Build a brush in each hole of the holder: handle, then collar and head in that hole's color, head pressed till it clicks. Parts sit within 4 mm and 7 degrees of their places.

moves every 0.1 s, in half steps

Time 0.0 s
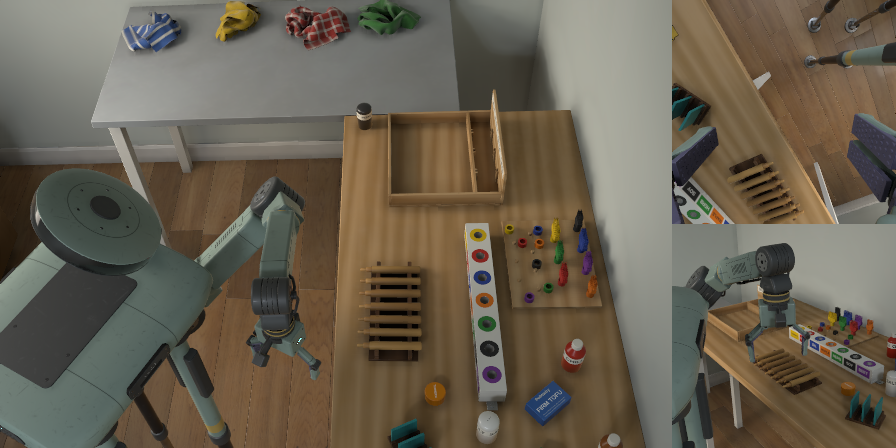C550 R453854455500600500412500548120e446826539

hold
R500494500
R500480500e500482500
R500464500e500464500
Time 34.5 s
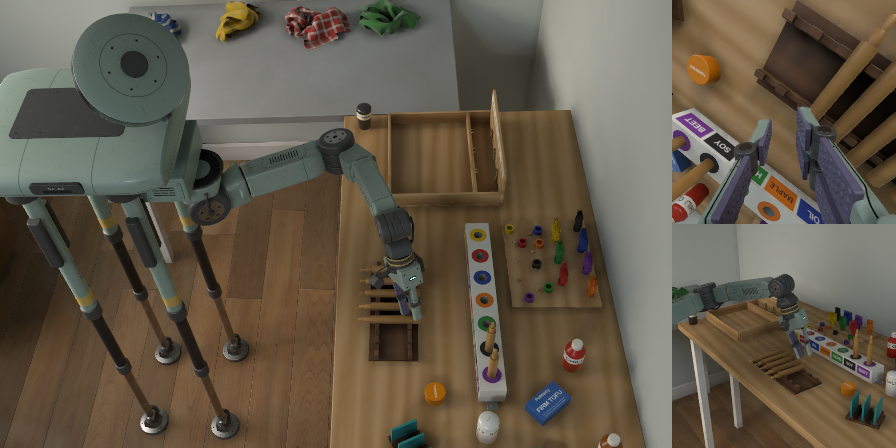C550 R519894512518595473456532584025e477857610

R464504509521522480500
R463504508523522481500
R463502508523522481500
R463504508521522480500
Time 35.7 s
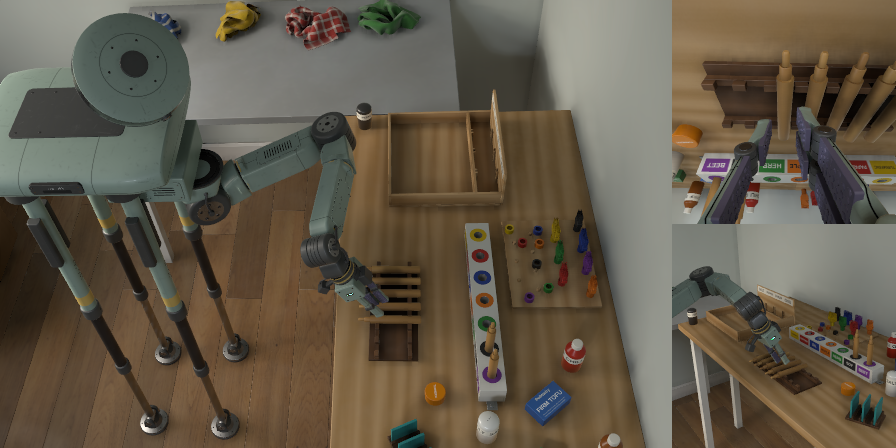C550 R498896516548588498503501600025e475842608

R498500499
hold
hold
R506510501
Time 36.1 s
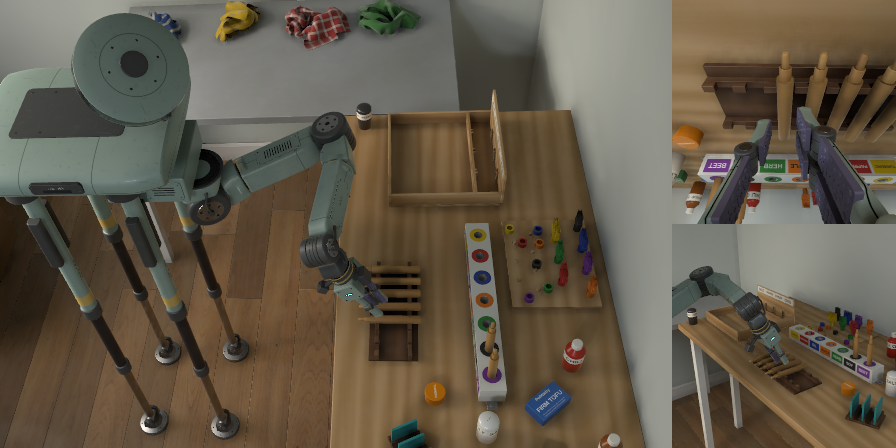C550 R498896516548588498503501600025e475842608

R512522500
R522538499503500499500
R526546500
R524542499
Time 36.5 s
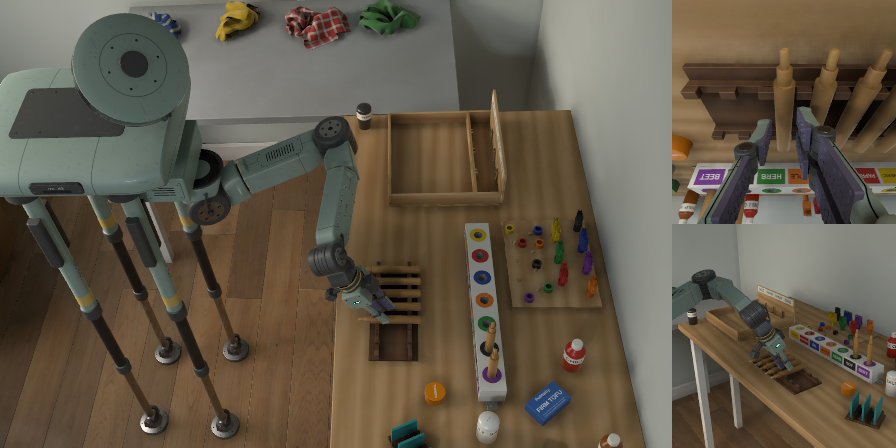C550 R503904516548587499503499600025e476845607

R519532500
R514524499
R512520500500500500485
R507512500
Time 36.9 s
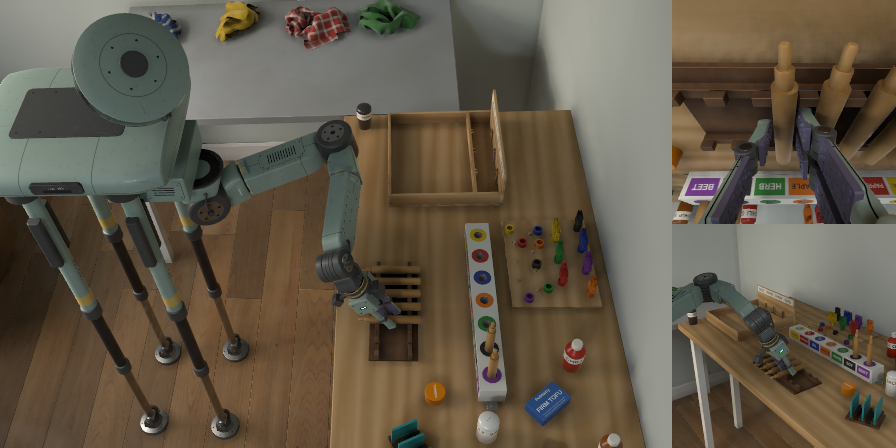C550 R506909516548587499503499600023e477848607

hold
R500502500
hold
hold
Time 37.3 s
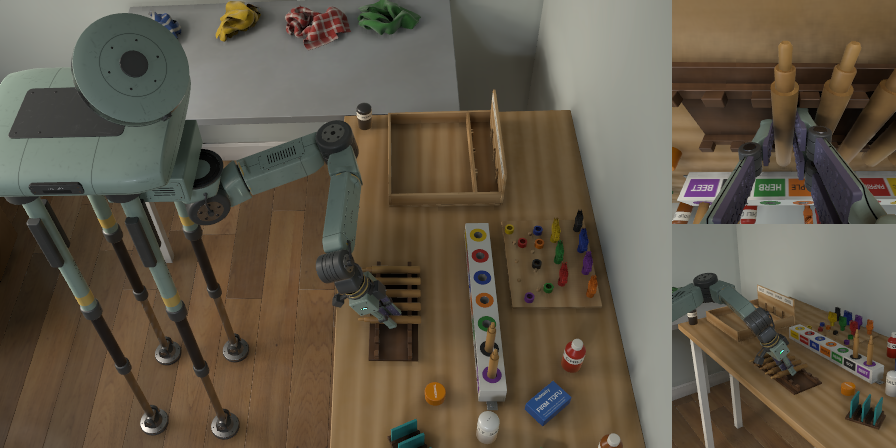C550 R506909516549587499503499600019e477849607

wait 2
R500490500
R500476500
R500454500
R503442499496498502500e494482506
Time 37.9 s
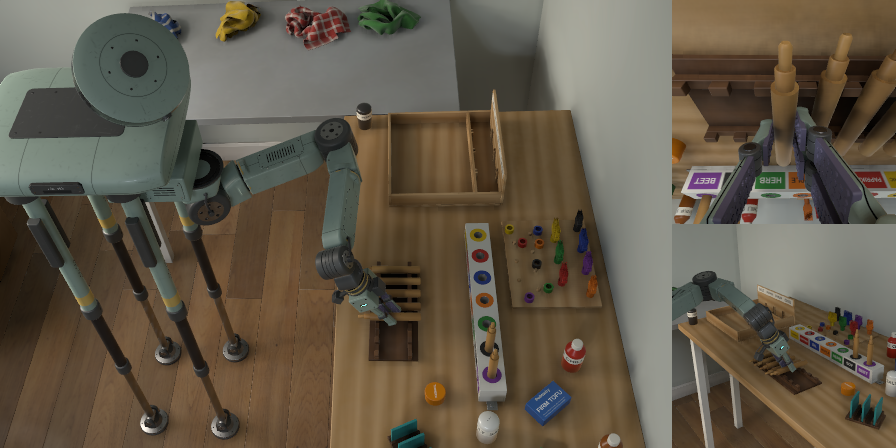C550 R506904516549587499503499600019e476846607

R514448499489492510500e496498510
R527460498485484517500
R533474497482480522500
R534484495480478521500
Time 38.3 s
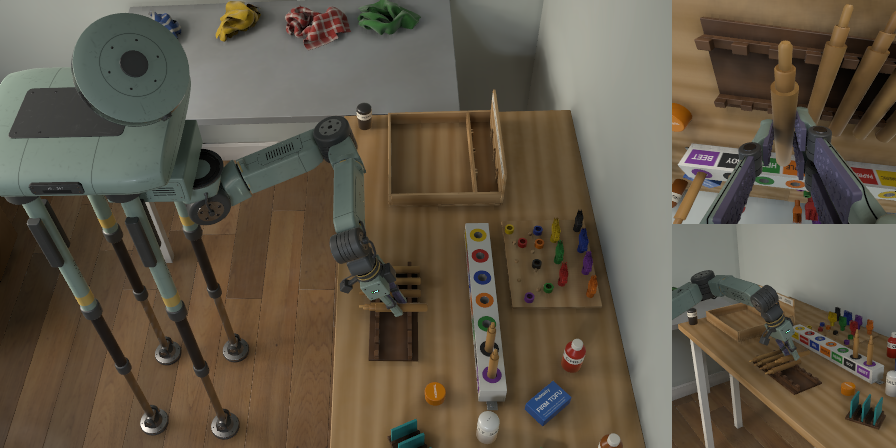C550 R511895516538592494493509599019e476847608

R537486497479478520500
R535486496477478521500
R535486496479478522500
R535486496480478521500
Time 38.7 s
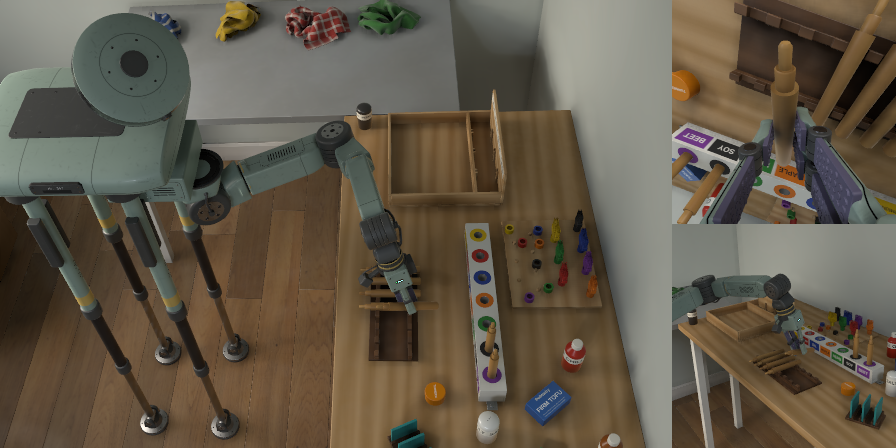C550 R518892515525596485474522594019e477851609

R535486496479478520500
R534486498477478521500
R534486498479478522500
R534486495480480521500
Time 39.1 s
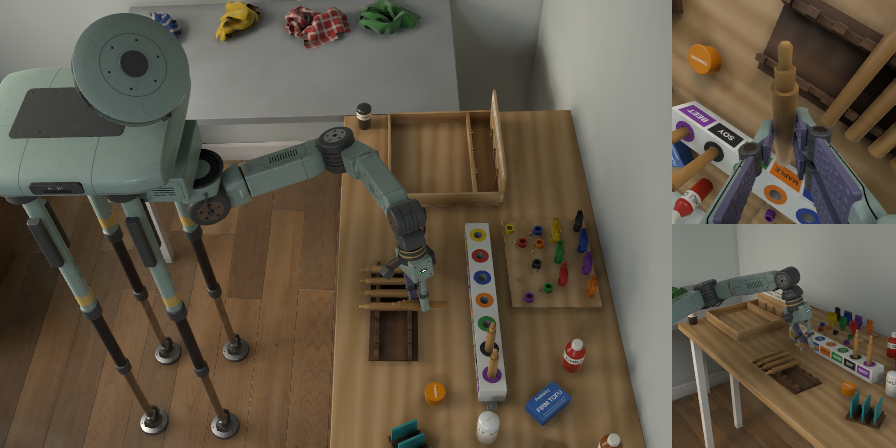C550 R526889514512595473454530584019e477855608

R535488496480478521500
R537490497477478521500
R535490496477478521500
R534490495480478521500
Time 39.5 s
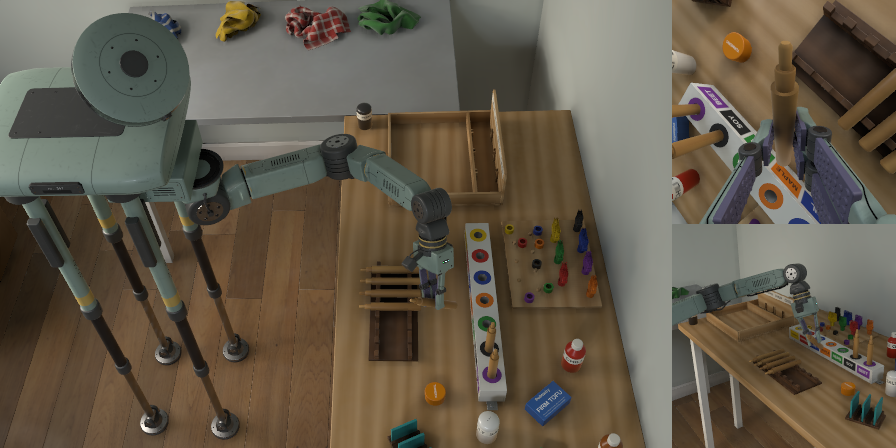C550 R533887513503592460439533572019e478859605

R535490496480478521500
R537492497479478522500
R535494496477478521500
R535494496479478520500
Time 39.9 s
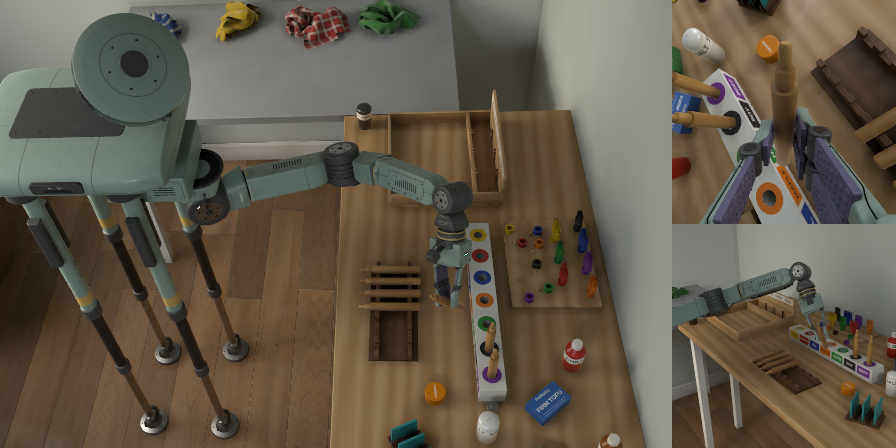C550 R542885512495583445421531553019e479863602

R535496496480478521500
R537494497479478522500
R535494496480480521500
R537494497480478521500
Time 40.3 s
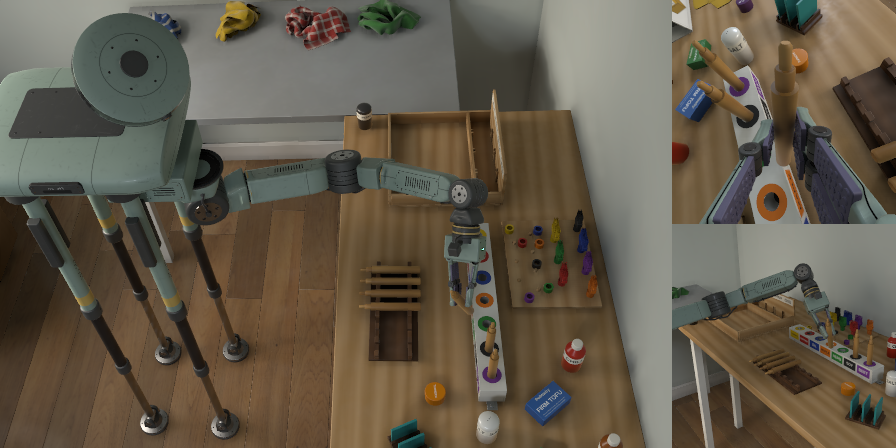C550 R549883512492573432409523535019e480866598

R535496496480478521500
R535496496477478521500
R537494497477476521500
R535494496480478521500
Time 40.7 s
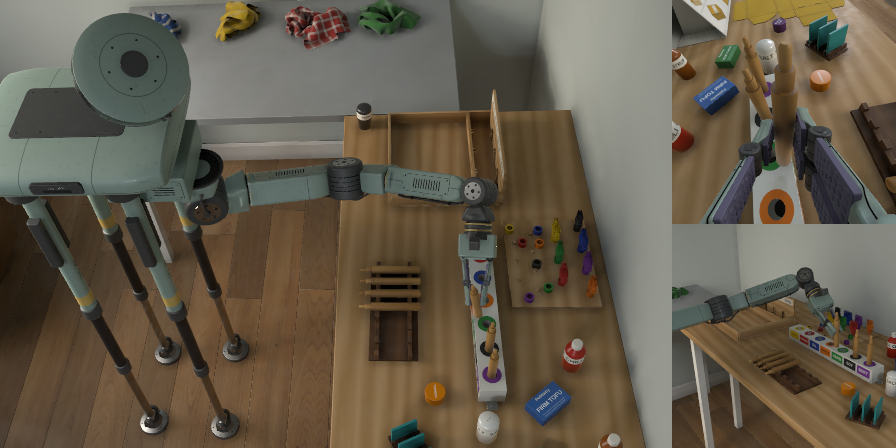C550 R557883511494560420402512516019e481869595

R533494497481480519500
R530498497485482517500
R520504498489488510500
R508510498494494506500
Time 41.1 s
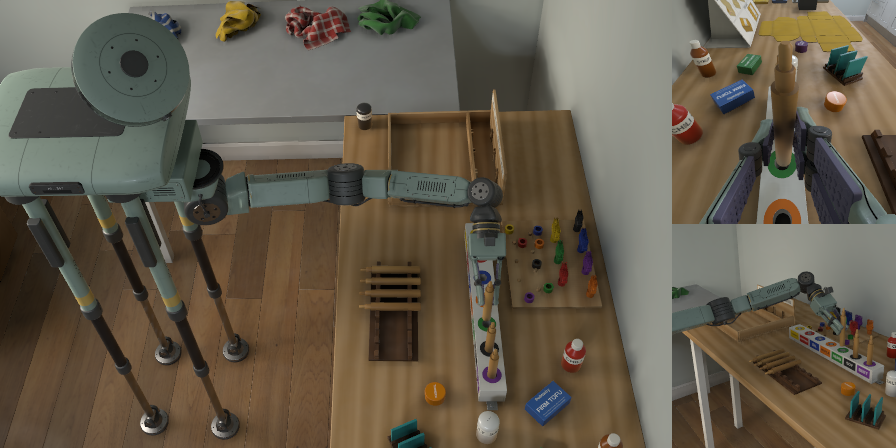C550 R563882510498550413400501503019e481870592

R504508500
hold
hold
hold
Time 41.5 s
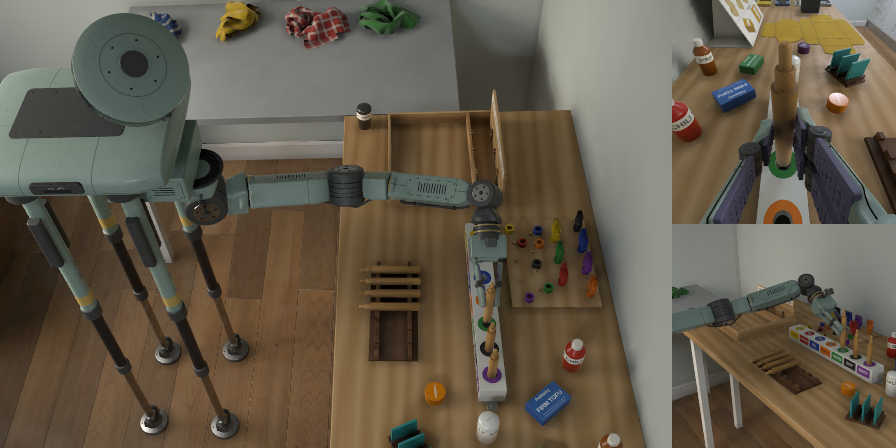C550 R564883510498549413400500502019e481871592

R500502500
R500504500
R498506499
R500508500
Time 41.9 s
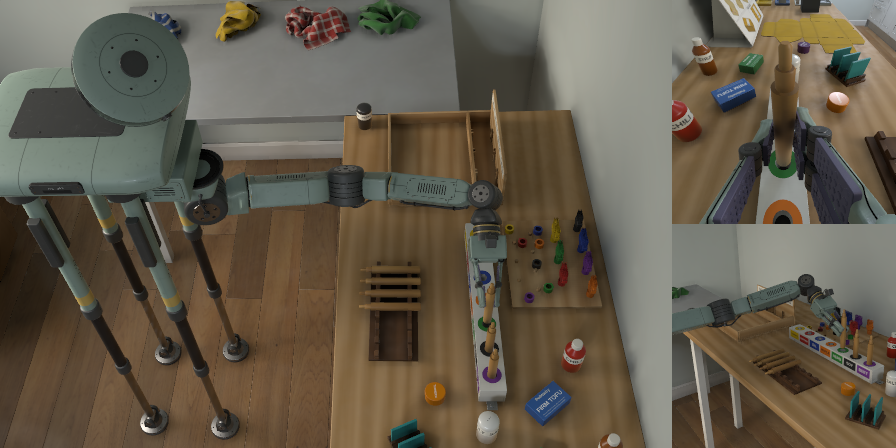C550 R564884510498549413400500502019e481872592

R500512500
R500512500
R500512500
R500512500
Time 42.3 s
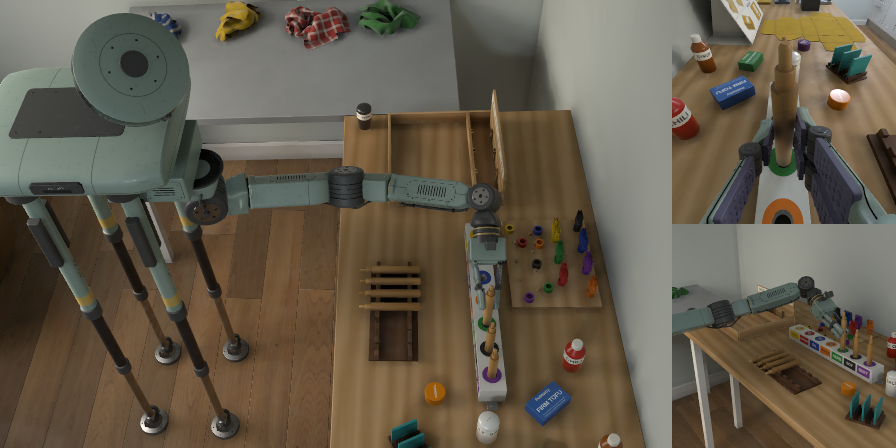C550 R564886510498549413400500502019e481873593

R500512500
R500510500
R500510500
R500510500
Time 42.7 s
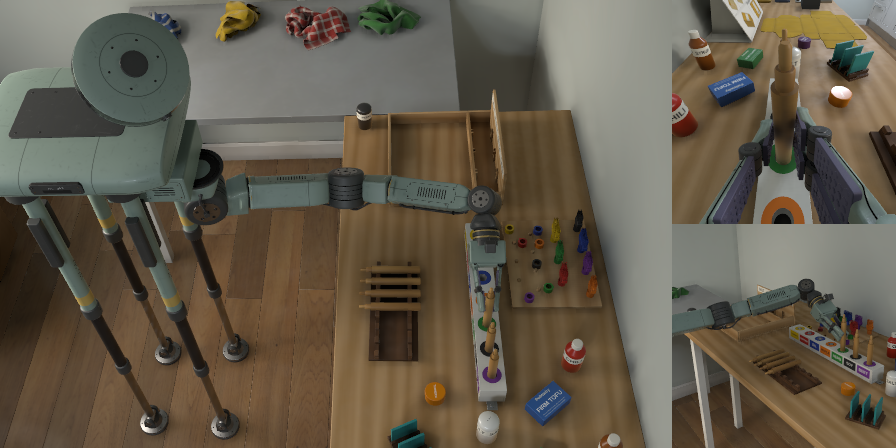C550 R564889510498549413400500502019e481874593

R500510500
R500512500
R500512500
R500512500
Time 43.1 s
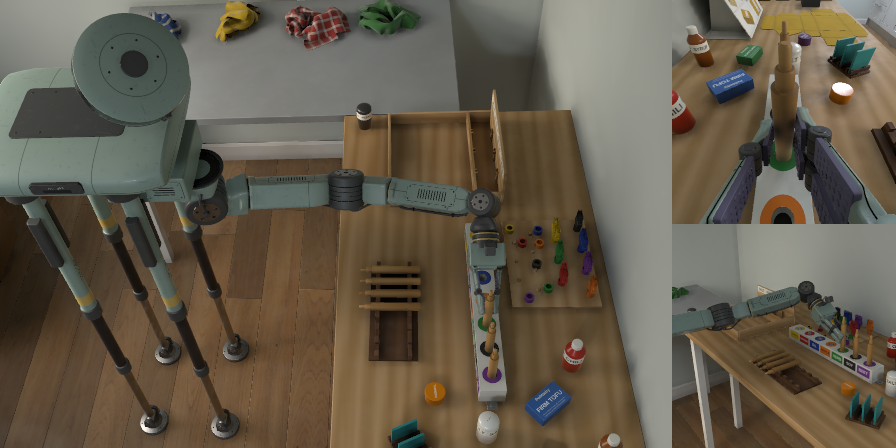C550 R564891510498549413400500502019e481876593

R500510500
R500510500
R500510500
R500512500
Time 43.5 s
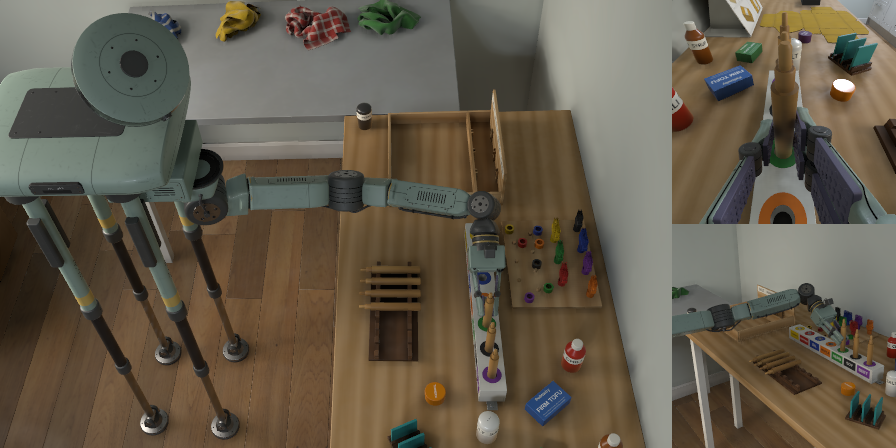C550 R564894510498549413400500502019e480877593

R500512500
R500510500
R500510500
R500510500
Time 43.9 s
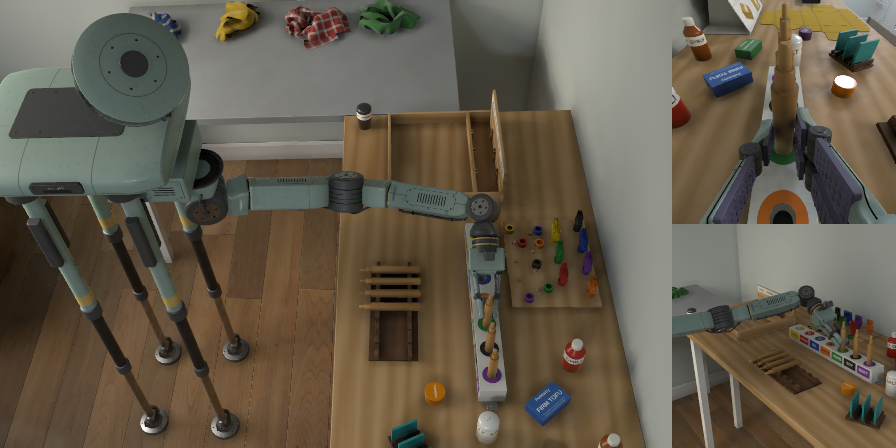C550 R564896510498549413400500502019e480878593

R500510500
R500512500
R500512500
hold
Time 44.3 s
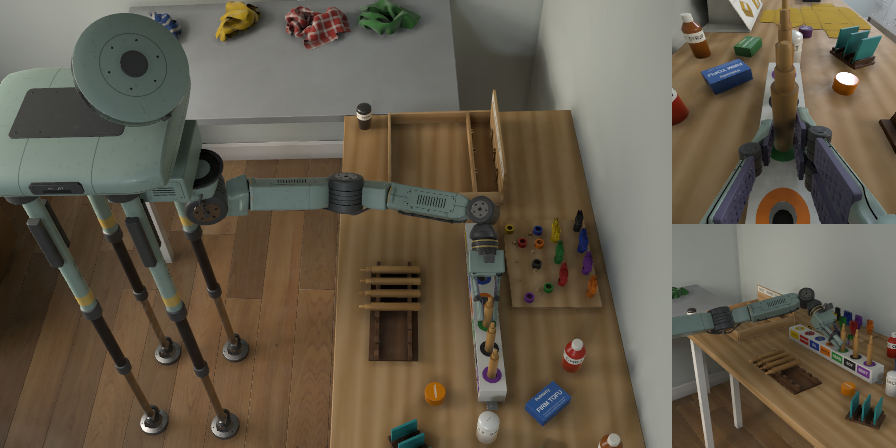C550 R564898510498548413400500502019e480879593

hold
R500500500500500500500
hold
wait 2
R500500500500500500513
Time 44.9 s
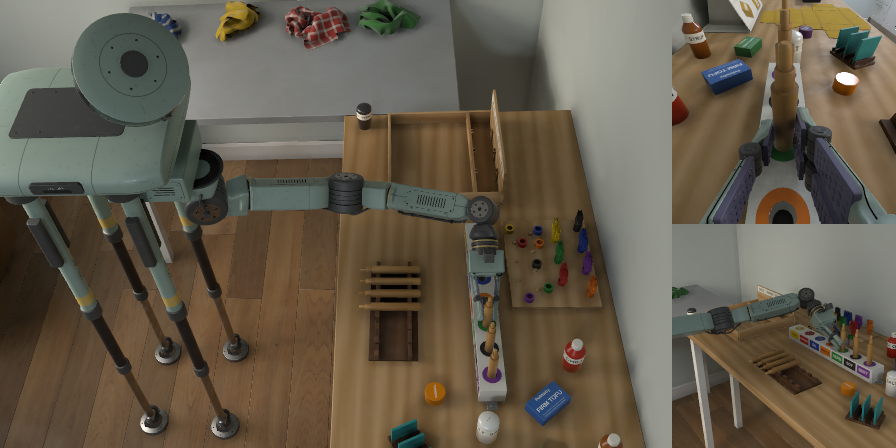C550 R564898510498548413400500502019e480879593

hold
hold
R500500500
hold
